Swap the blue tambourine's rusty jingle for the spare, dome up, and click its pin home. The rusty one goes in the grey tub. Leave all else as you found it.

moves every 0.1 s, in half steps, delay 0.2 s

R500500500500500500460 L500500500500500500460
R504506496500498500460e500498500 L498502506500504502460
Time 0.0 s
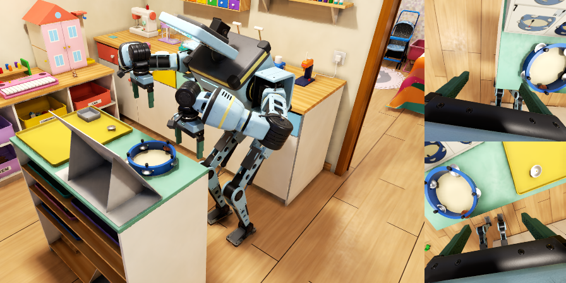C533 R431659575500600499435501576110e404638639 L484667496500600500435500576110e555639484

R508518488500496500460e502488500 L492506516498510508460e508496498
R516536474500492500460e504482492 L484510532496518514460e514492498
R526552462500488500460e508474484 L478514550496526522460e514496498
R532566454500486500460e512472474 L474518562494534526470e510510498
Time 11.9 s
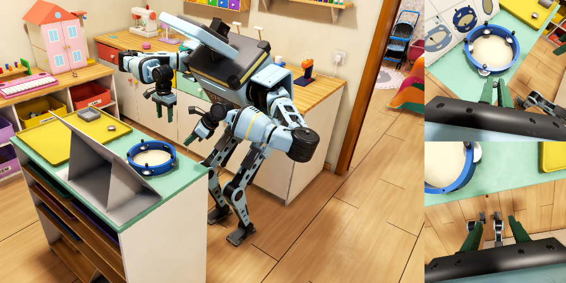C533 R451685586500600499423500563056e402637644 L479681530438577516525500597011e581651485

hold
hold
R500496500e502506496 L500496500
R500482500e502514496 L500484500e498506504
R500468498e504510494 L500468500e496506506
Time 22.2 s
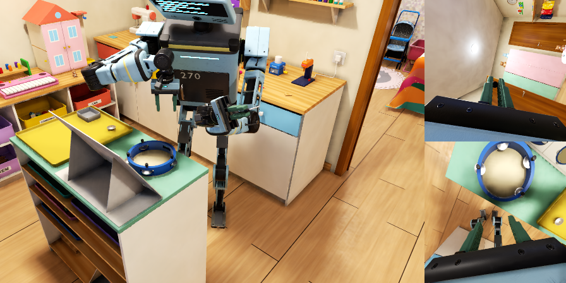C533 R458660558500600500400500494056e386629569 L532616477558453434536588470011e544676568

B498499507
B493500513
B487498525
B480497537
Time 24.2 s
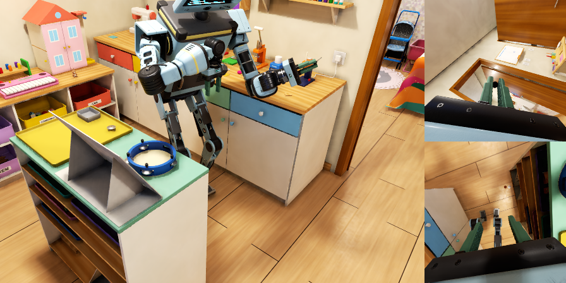C533 R506660604500600500429500429056e445629565 L615616592588453489547588501011e565676667

hold
hold
hold
hold
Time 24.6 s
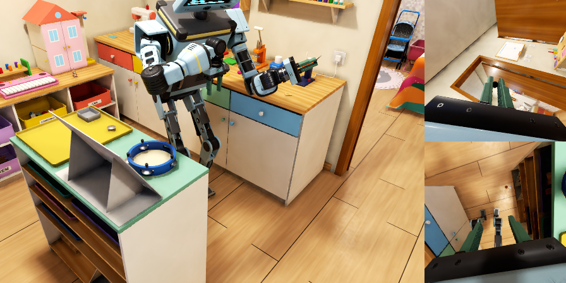C533 R508660605500600500431500428056e447629566 L617616596588453491547588502011e564676670

hold
R502502500502502500500
R512508498508508502500e500496500
R524518496514518504500e506502502
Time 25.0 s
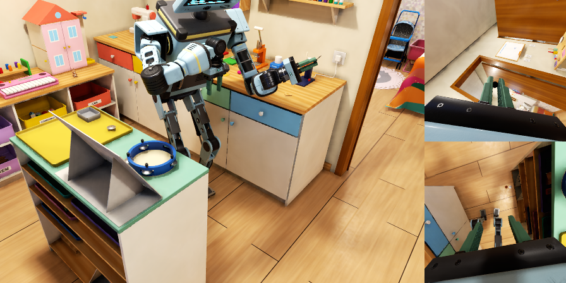C533 R508660606500600500431500428056e447629566 L617616596588453491547588502011e564676670

R542536494526534506500e512524506
R556554492536548510500
R560566488542554514500
R560576490544556518500
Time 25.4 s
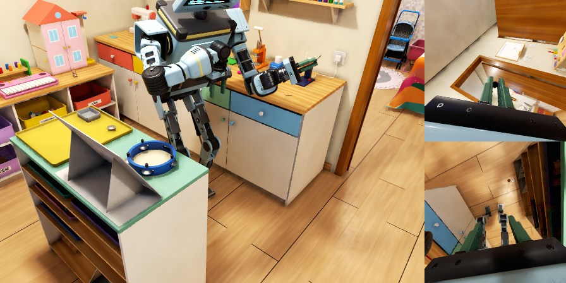C533 R515666605498599516418507443056e449634567 L616616597588453491547588502011e564676670

R552588492544558522500
R542594494540558524500
R532600498538556526500
R524604502538554528500
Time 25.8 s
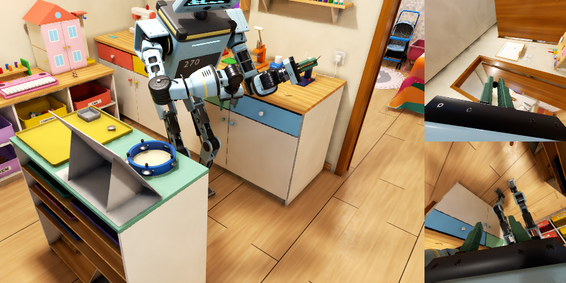C533 R527683603497588548401505485056e453647572 L617616596588453491547588502011e564676670

R514608508538552532500
R504608512534548534500
R494608520532544534500
R492600526530542532500
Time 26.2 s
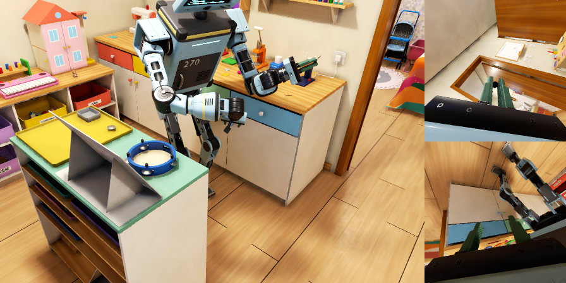C533 R531706603502570571405480523056e455661580 L617616596588453491547588502011e564676670

R502586534532544530500
R520564538532548526500
R544538540534554522500
R564514538536558518500
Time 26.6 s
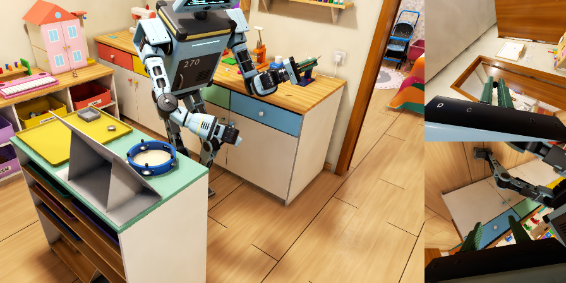C533 R531726609514552584425450543056e456673589 L616616596588453491547588502011e564676670

R572502532540560518500
R572496522542558520500
R568496512544556520500
R562498504548556522500
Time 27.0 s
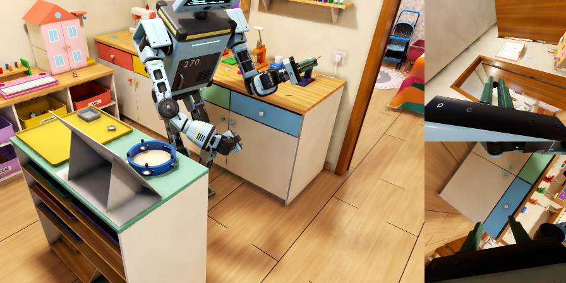C533 R544730617544531584456426551056e456681598 L616616596588453491547588502011e564676670

R556502496550554522500
R550504490550552522500
R542510484552550524500
R534514480554548524500
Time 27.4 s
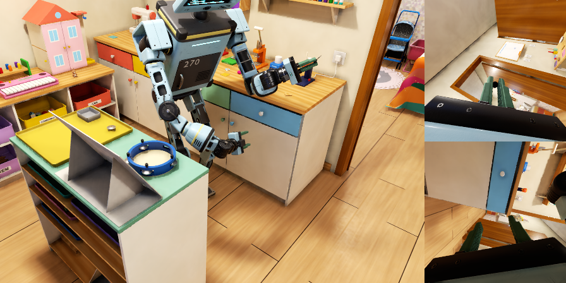C533 R557730617572513568488406531056e455687606 L616616596588453491547588502011e564676670

R528520476556546522500
R522526474556546522500
R516530464556546522500
R510530452558546520500
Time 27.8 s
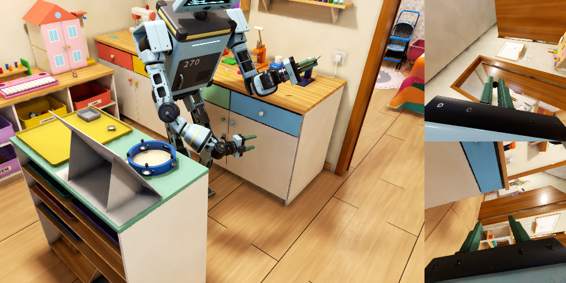C533 R564734613591505542510401490056e453692615 L616616596588453491547588502011e564676670

R502532436556546520500
R494536428556546520500
R488540424556546520500
R480548428556546520500
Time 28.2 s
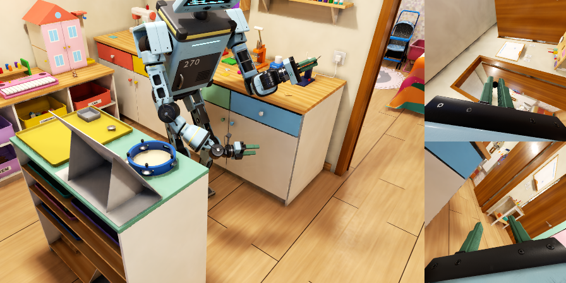C533 R565741601599508511513418445056e452694620 L617616596588453491547588502011e564676670

R470556434558544522500
R464562442558544522500
R460560448556544520500
R458558452556546520500
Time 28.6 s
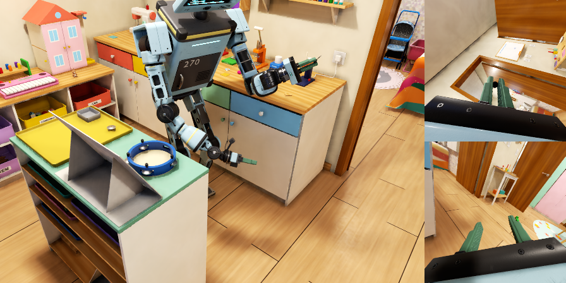C533 R560753586596525485499451413056e450695621 L617616596588453491547588502011e564676670

R460546450554550516500
R464534448550554512500
R460528450550556510500
R454524452548558510500
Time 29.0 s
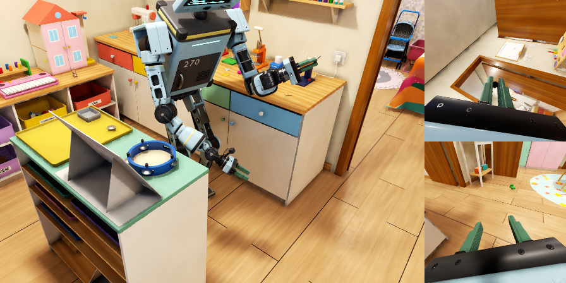C533 R551764574582547467469488406056e449695620 L616616596588453491547588502011e564676670

R446524458546560508500
R440526466546560508500
R432530476544560508500
R426530484544560508500
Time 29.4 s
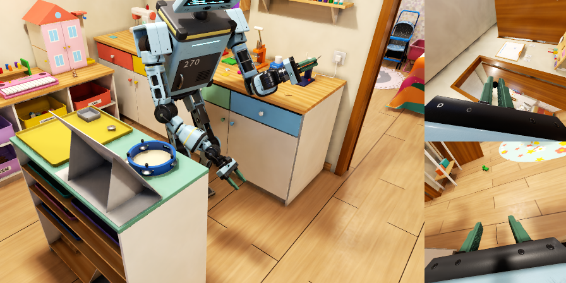C533 R540769565560566456431516430056e449696624 L616616596588453491547588502011e564676670

R418532494544560508500
R414530500542562508500
R412532514542562508500
R408530522542562510500
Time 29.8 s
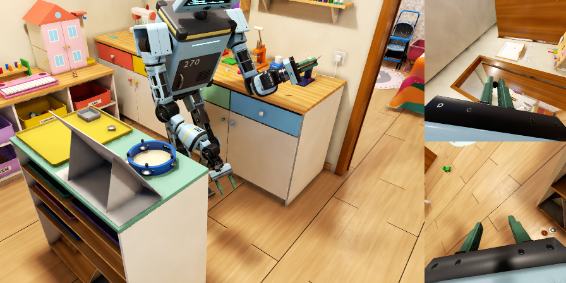C533 R524776562536584459407528476056e449698630 L617616596588453491547588502011e564676670

R408528532542562512500
R406526540542562512500
R410522548540560512500
R418520550536556514500
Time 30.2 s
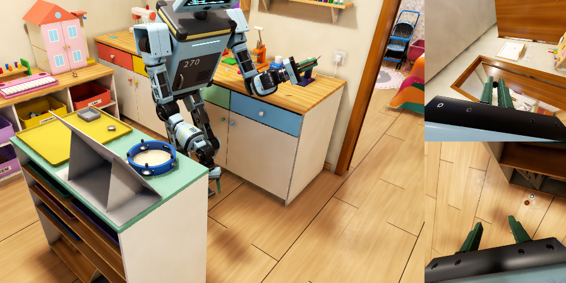C533 R504782568514596476407521529056e449699635 L617616596588453491547588502011e564676670

R440512540528542512500
R462508528518526508500
R482504512508512504500
hold
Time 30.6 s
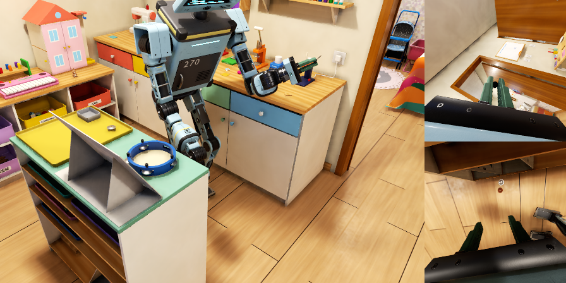C533 R488786577501600498423502564056e448699638 L616616596588453491547588502011e564676670

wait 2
R500500500
L500502500
R498506502e494508498 L500508500
R498516502e494516498 L500516500e496518498
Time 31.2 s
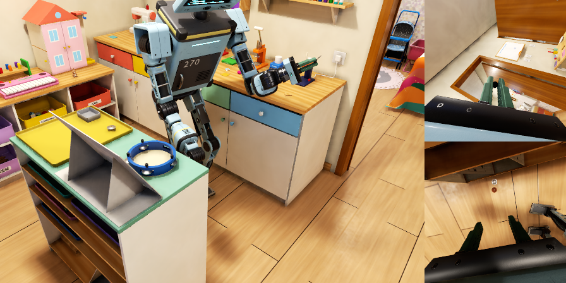C533 R487786578500600500425500566056e448699638 L617616596588453491547588502011e564676670

R498522502502500500500e498522500 L500522498e494526496
R500524502e500528500 L500526500e496532496
R500532502e500534502 L502532500e496538496
R500538502e500540502 L500538500e496544496
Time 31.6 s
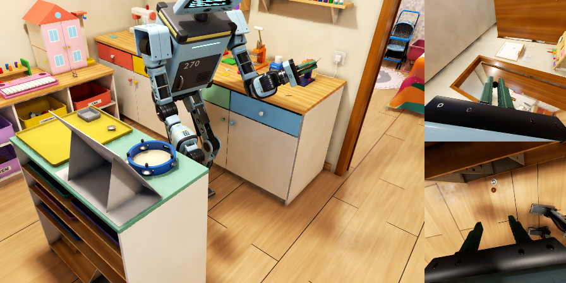C533 R486789579500600500425500566056e447702637 L616619596588453491547588502011e563680670

R500542500e500542500 L500544500e496548498
R500546500e502540496 L500546500502500500500e496548500
R500548500e502538496 L500546500e498546500
R500544500e502538498 L500544500e498544500
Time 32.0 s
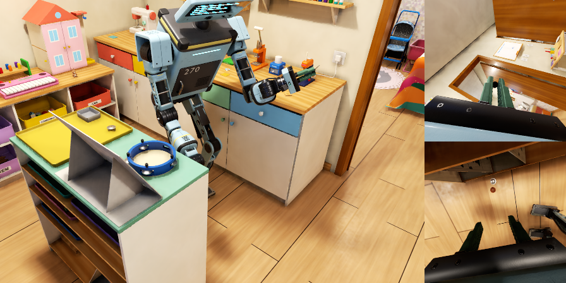C533 R486797579500600501425499566056e447710638 L617628596588453491547588502011e562689670

R500540498e500538498 L500540500e498542498
R502536498e500538498 L500538500e498542498
R500538500e500538500 L500538500e498542498
R500540500e502538500 L500540500e498542498
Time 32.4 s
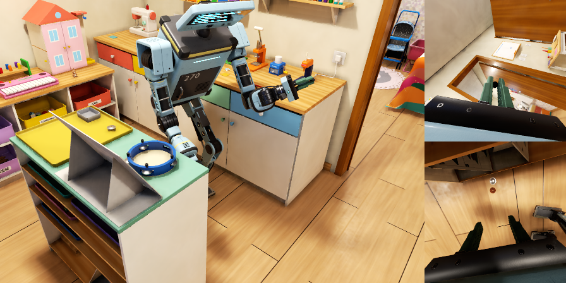C533 R486808579500600501425499566056e448721637 L617639596588454490547588503011e562701670

R500538500e502538500 L500538500e500542498
R500540500e500538498 L500540500e500542498
R500540500e500538498 L500538500e498542498
R500540500e500540500 L500540498e498542496
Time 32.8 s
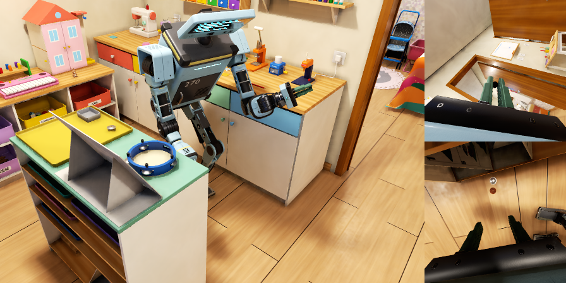C533 R486817579500600501425500566056e448729637 L617647596588454490547588503011e561710669

R502540500e502540500 L500540498e500544496
R500540500e502540500 L500542500e500546498
R500538500e500540500 L500540500e498544498
R500540500e500540500 L500540500e498544496
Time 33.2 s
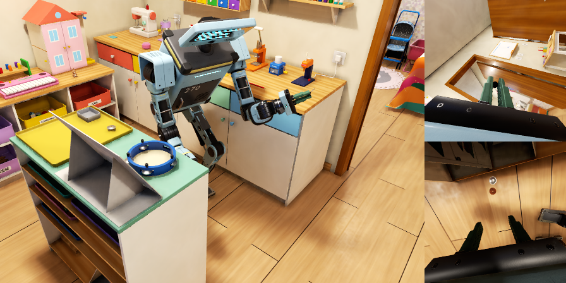C533 R486826579500600501425499566056e448738637 L617657596588454490547588503011e561720669

R500540500e500542500 L500540500e500544496
R500540500e500544500 L500540500e500546496
R500540500e500544502 L500540500e500546494
R500540500e500544502 L500540500e500548494
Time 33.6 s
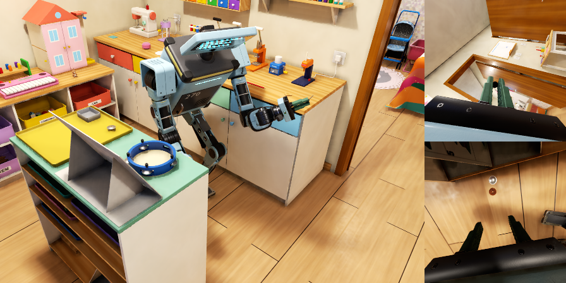C533 R486835579500600501425499566056e448747637 L617666596588454490547588503011e561730668

R500542500e502544500 L500542500e500550494
R500542500e500544500 L500542498e500548494
R500540500e500544502 L500540498e500548494
R500540500e500544502 L500538500e500548494
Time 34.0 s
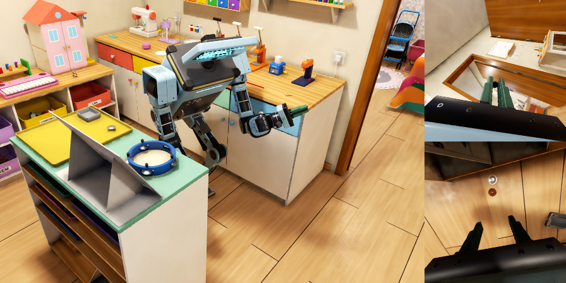C533 R486844579500600501425499566056e448757637 L617675596588454490547588503011e561741667

R500538500e500544502 L500538500e500548494
R500538500e500546502 L500538500e500548492
R500540500e500546502 L500540500e498550492
R500542500e500546502 L500544500e498552494
